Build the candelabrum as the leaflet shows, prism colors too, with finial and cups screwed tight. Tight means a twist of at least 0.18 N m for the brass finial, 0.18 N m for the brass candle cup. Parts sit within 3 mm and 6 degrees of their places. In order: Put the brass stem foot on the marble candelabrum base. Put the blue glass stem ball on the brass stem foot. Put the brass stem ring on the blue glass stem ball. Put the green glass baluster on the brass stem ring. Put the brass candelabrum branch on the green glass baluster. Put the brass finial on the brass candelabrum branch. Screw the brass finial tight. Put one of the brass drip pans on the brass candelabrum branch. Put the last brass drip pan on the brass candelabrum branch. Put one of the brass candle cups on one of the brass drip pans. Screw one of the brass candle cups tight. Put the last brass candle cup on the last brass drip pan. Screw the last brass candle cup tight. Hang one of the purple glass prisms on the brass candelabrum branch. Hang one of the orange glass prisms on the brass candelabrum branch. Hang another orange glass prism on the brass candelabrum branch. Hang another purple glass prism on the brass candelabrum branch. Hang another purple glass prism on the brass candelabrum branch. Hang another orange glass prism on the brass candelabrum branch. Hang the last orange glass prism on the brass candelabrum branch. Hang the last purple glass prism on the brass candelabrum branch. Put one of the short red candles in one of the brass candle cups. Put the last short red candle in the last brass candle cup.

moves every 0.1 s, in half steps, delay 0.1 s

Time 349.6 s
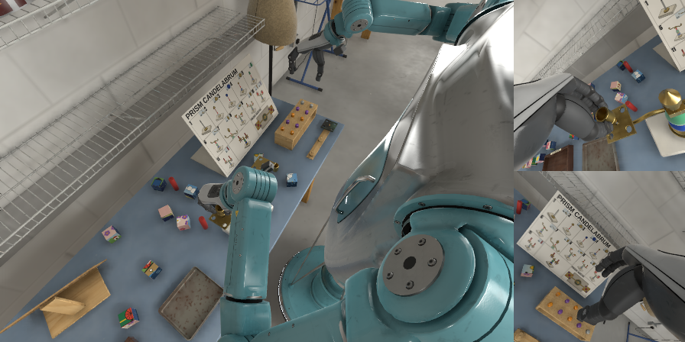C556 R538625427500600500414500551072t515503624i524590625m506590625e631587422 L476649321500600500595500468019t515470624i523435625m507438625e498615240

L500506500
hold
L500504500
L500504500
L500504500
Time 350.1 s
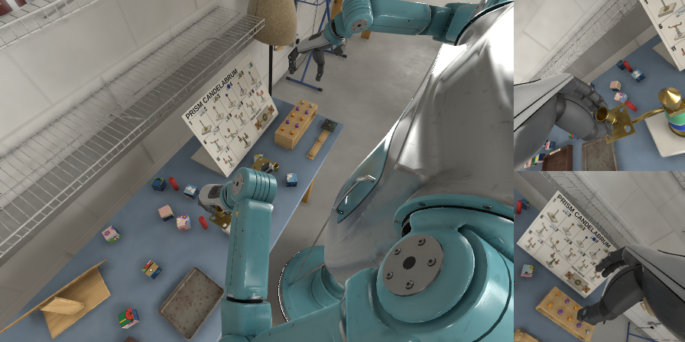C556 R538625427500600500414500551072t515503624i524590625m506590625e631587422 L476651321500600500595500468019t515470624i523435625m507438625e499615240

L500504500
L500504500
hold
hold
Lt503485496i499508497
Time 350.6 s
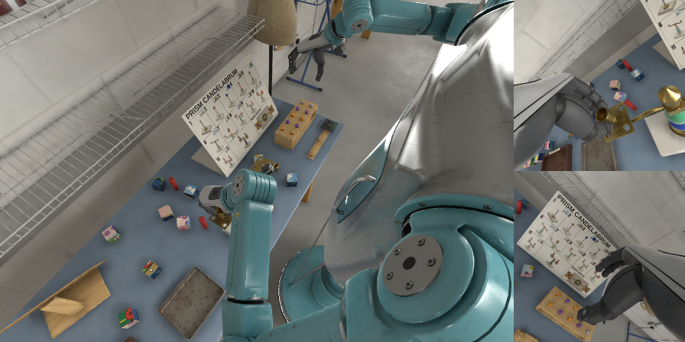C556 R538625427500600500414500551072t515503624i524590625m506590625e631587422 L476652320500600500595500468019t515471624i523436625m507438625e499615240

hold
L500498502500508500500
L500500502500544500500t502487496i499507498m499504498e476470463
L500500502500584500500t502488497i499506499m499504499
L500500502500606498500m500503499
L500502500500610498500t502489497
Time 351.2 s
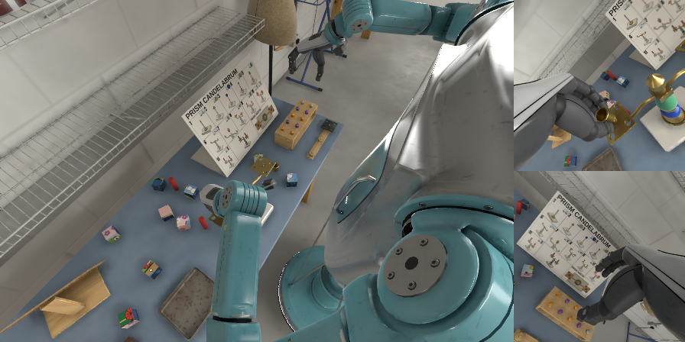C556 R538625427500600500414500551072t515503624i524590625m506590625e631587422 L476652321500600499574500433019t515471624i524436625m506438625e495609233

L500502500500608498500t501489497
L502502502500604498500i499506498e444422495
L502502500500598498500m500503499e438416518
L500502500500590498500t501490497
L498502500500588498500
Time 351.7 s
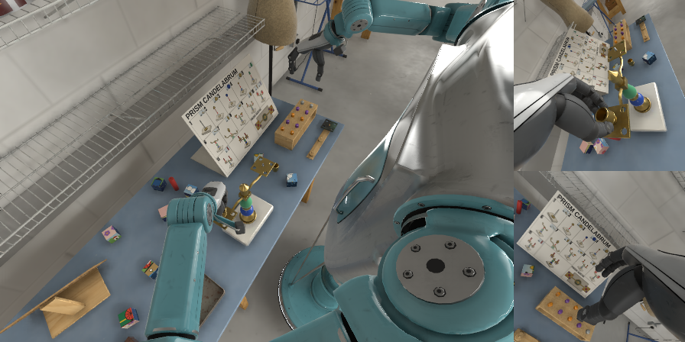C556 R538625427500600500414500551072t515503624i524590625m506590625e631587422 L475652321499600499490499400019t516471624i524435625m506438625e481589227

L500500500500594498500t500490498
L500500500500600498500
L500500500500606500500e481502588
L502500500500610500500
L502502500498612500500
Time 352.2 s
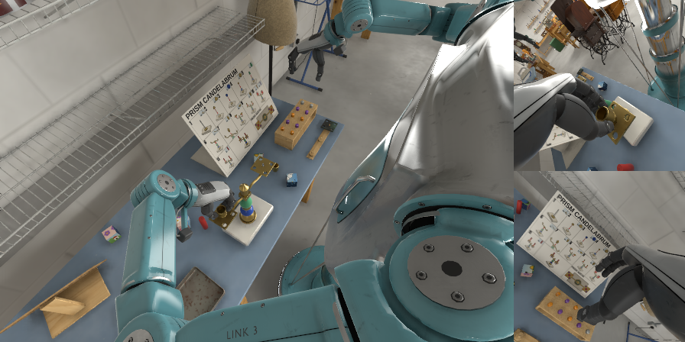C556 R538625427500600500414500551072t515503624i524590625m506590625e631587422 L475652321500600501417500444019t516470624i524434625m506437625e475587243

L502502500498610500500
L502500500498610502500e501480604
L500500500500610502500
L500500498500610502500
L500502498500608502500e511482567
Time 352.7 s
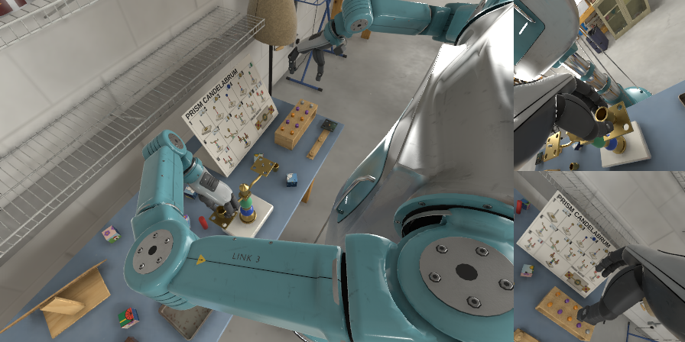C556 R538625428500600500414500551072t515503624i524590625m506590625e631587422 L476652322500600501408500540019t515470624i524434625m506437625e474584269

L500500500498608502500
L498500500500610500500e504470547
L500502500500610500500e498454536
L498500500500596500500e496454526
L498500500500556500500
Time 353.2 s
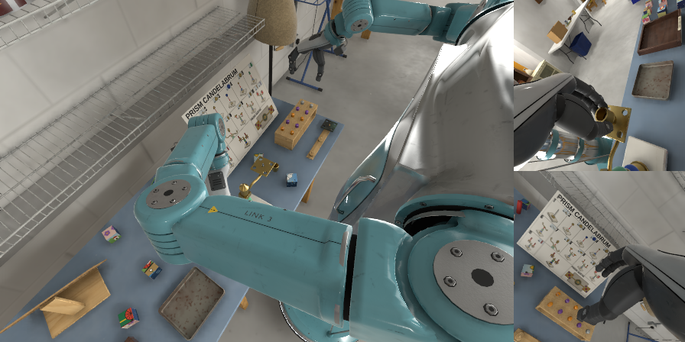C556 R538625427500600500414500551072t515503624i524590625m506590625e631587422 L476652321500600500482500598019t515470624i524435625m506437625e476577283

hold
hold
L498500500500500500500
hold
hold
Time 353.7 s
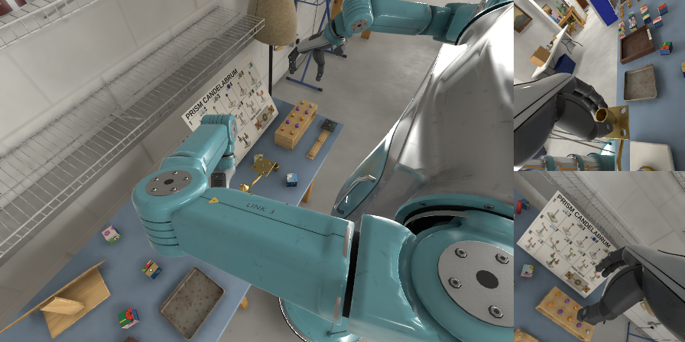C556 R538625427500600500414500551072t515503624i524590625m506590625e631587422 L476652321500600499499501600019t514471624i523435625m506437625e476574284

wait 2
L498500500502492500500t501495499i500503499m500502499
L498502502502480500500t500499500i500499500m500500501
L498502502502444500500t500501500m500499500
L498500502502408500500t501502500i500498500m500498500
L500502500502390500500t501502500i500498500m500498499e493518470
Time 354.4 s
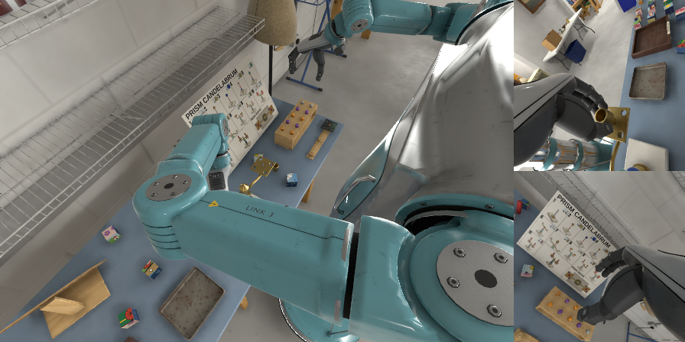C556 R538625427500600500414500551072t515503624i524590625m506590625e631587422 L476652321500600499473501596023t513472625i524434625m506435626e476575284

L502502500502388500500t501503500i500497500m500498499
L502500500500388500500t501506500i500494500m500493499
L500500500500388500500t501505500i500496500m500494500e485510431
L500500500502390500500m500496500
L500500500502390498500
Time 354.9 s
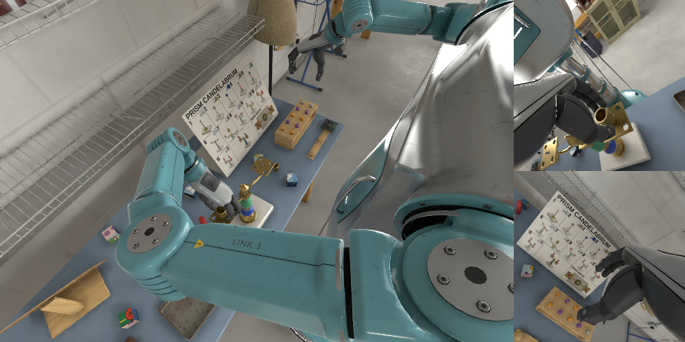C556 R538625427500600500414500551072t515503624i524590625m506590625e631587422 L476652321499600499404499528035t515478625i524429625m506428625e473579272

L500500498502390498500e491504397
L500500498502388500500
L500498498502388500500
L502498500502392498500e508488404
L502498500502404500500
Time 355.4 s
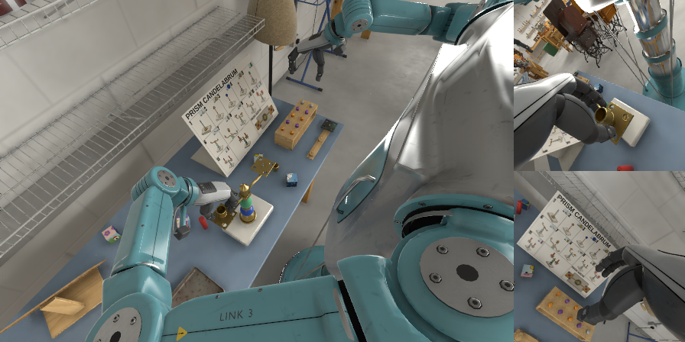C556 R538625427500600500414500551072t515503624i524590625m506590625e632587422 L475652321499600499425499434035t515479625i524429625m506428625e472580246

L502500500502416500500
L502500500502422500500
L504498501502426498500e515510460
L504498501502428498500e527540460
L502500500502424500500e541566464
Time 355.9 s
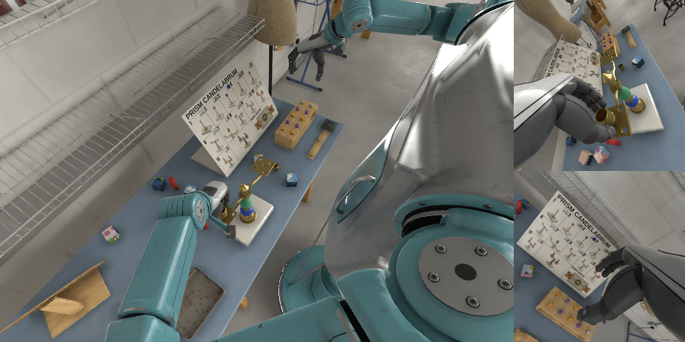C556 R538625427500600500414500551072t515503624i524590625m506590625e631587422 L476652321500600499490499401035t515479625i524428625m506428625e474577231

L500500500500408502500e548580478
L498500500500394502500
L496498501502388502500
L497498504502388502500
L500500502500388502500
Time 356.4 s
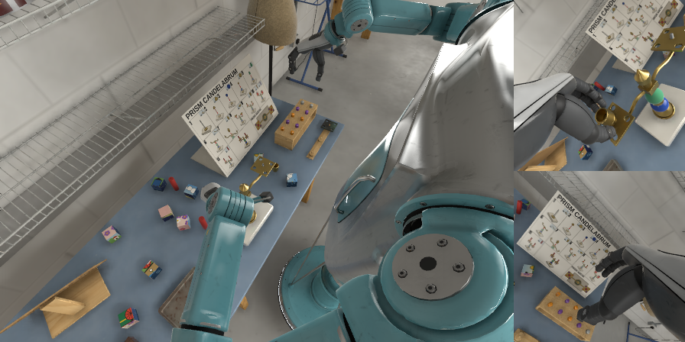C556 R538625427500600500414500551072t515503624i524590625m506590625e632586422 L476652321501600500570500429035t515479625i524428625m506428625e485596229

L500502500500386502500e529566590
L500500500498388502500
L502500500498398500500e528542598
L504500501498438500500
L502500500498478502500
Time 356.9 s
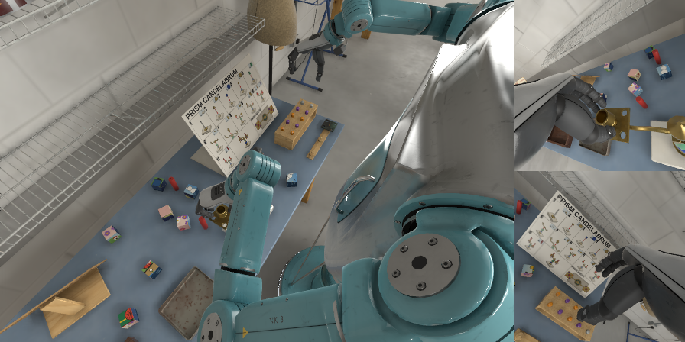C556 R538625428500600500414500551072t515503624i524590625m506590625e631587422 L476652321500600501599499516035t515479625i524429625m506428625e493612250

hold
L502502500498500500500
hold
hold
L500500500
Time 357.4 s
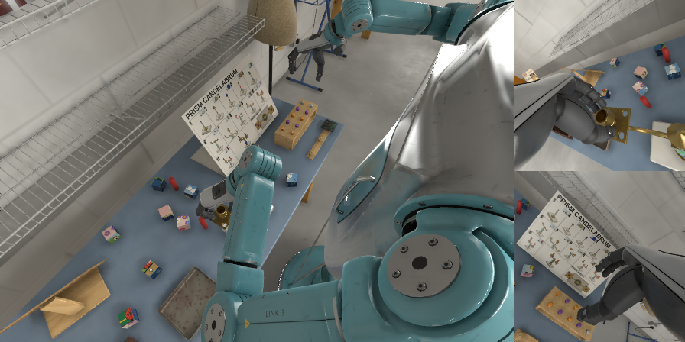C556 R538625427500600500414500551072t515503624i524590625m506590625e631587422 L476652321500600500598500520035t515479625i524429625m506428625e494613253

Lt500495500i500503500m500503500
Lt500493500i500504500m500505500
Li500504500
Lt500494500i500504500m500505500
Lt500500499i500504500m500505500
Li500504500m500505500
